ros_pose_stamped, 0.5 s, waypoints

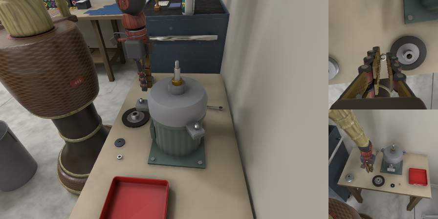R 495 98 828, 1 0 -100, 35 -94 0, 11. Camera 881 -316 1191, -45 60 -66, 83 55 -6
pose: {position: {x: 0.4954, y: 0.0980, z: 0.8282}, orientation: {x: -0.984, y: -0.178, z: -0.004, w: 0.002}}
gripper: {position: 0.0113}

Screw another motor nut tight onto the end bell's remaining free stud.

pose: {position: {x: 0.5978, y: 0.1046, z: 0.9280}, orientation: {x: -0.894, y: -0.448, z: -0.003, w: 0.000}}
gripper: {position: 0.0088}
